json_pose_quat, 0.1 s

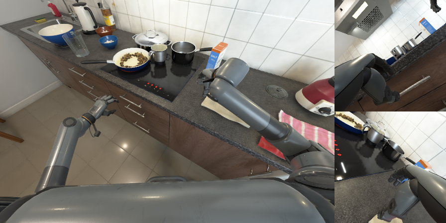R 545 -196 1001, 13 0 -99, 99 -1 13, 75, tips 17 1 123, 28 92 125, 6 93 124, -17 93 121. L 547 297 865, 64 -36 -68, -59 33 -73, 45, tips 17 -16 123, 26 -77 124, 6 -77 125, -15 -78 121. Base. Head -2 55. Camera 122 -2 1401, 57 -2 -82, -3 -100 0
{"right": {"position": [0.545, -0.196, 1.001], "rotation": [0.045, 0.708, 0.703, 0.049], "gripper": 0.075, "thumb": [0.017, 0.001, 0.123], "index": [0.028, 0.092, 0.125], "middle": [0.006, 0.093, 0.124], "ring": [-0.017, 0.093, 0.121]}, "left": {"position": [0.547, 0.297, 0.865], "rotation": [0.201, -0.461, 0.792, -0.347], "gripper": 0.045, "thumb": [0.017, -0.016, 0.123], "index": [0.026, -0.077, 0.124], "middle": [0.006, -0.077, 0.125], "ring": [-0.015, -0.078, 0.121]}, "base": [0.000, 0.000, 0.000], "head": [-0.033, 0.961]}

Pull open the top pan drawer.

{"right": {"position": [0.546, -0.196, 1.001], "index": [0.027, 0.093, 0.125], "ring": [-0.016, 0.093, 0.121]}, "left": {"position": [0.561, 0.286, 0.841], "rotation": [0.222, -0.443, 0.775, -0.392], "index": [0.026, -0.076, 0.124]}}
